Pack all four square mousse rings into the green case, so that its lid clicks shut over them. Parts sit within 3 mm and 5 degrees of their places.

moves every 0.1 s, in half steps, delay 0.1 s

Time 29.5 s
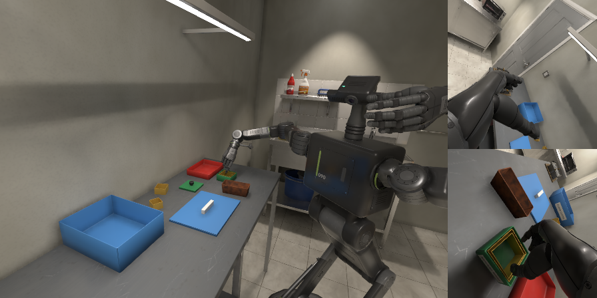C518 R510639573471596505483500401034t515513624i515580625m506544574r490540566l479539560e597574581 L579511370416517552550486585096t515512623i521394624m504394625r487393622l472396602e685547333

R498506499501464498500t500502500i500499500m500500501r500500501l501500500
R498506499502464496500t500503500i500498500m500500501r500500501
R498506499500464496500i500503500l500500501
R498504499499466497500t500501500
R498504499499474497500
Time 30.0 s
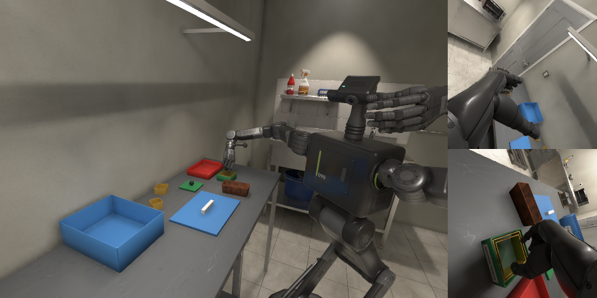C518 R510641573474596495519500402030t515515624i515577625m506543575r490540567l479539560e586574580 L579511370416517552550486585096t515512623i521394624m504394625r487393622l472396602e685547333

R498504499501482498500m500500499
R498512499501490498500
R501520498t500497500i500503500
R499520497t500494500i500506500
R499512497
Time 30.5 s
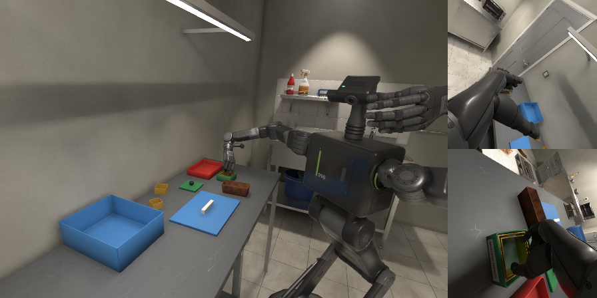C518 R510644573475597491530499405033t515514624i515580625m506544574r490540567l478539560e580574580 L579511370416517552550486585096t515512623i521394624m504394625r487393622l472396602e685547333

R499504497
Rt500497500
Rt500497500i500503500
Rt500503500i500498500
Rt500504500i500496500r500500499l500500499
R498498499t501510500i501491500m500500498r500500497l501500498
R499492497t501515499i501486499m500500497l501500497
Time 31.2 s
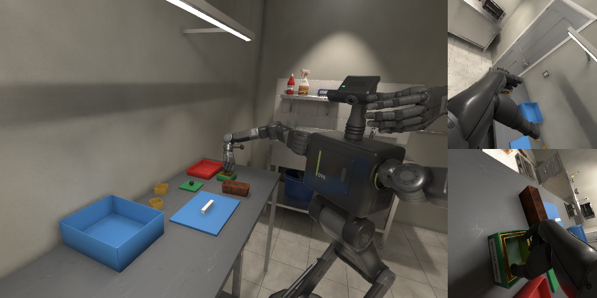C518 R510646573476597492530499405034t515513624i515581625m506544574r490540566l478539560e579574579 L579511370416517552550486585096t515512623i521394624m504394625r487393622l472396602e685547333

R499484497t500497500i500502500m500500501r500500501l500500501
R499472497t499492500
R499466497
R499474497
hold
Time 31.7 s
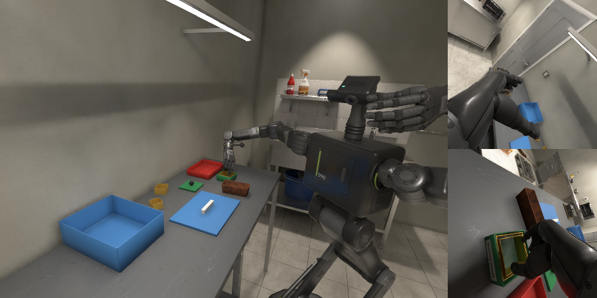C518 R510642573475597492530499405031t515515624i515579625m506543574r490540566l478539560e581574580 L579511370416517552550486585096t515512623i521394624m504394625r487393622l472396602e685547333

hold
hold
R487484491500506500500t500495500i500505500
R474472484502516501500t500489500i500511500
R457468473502526501500
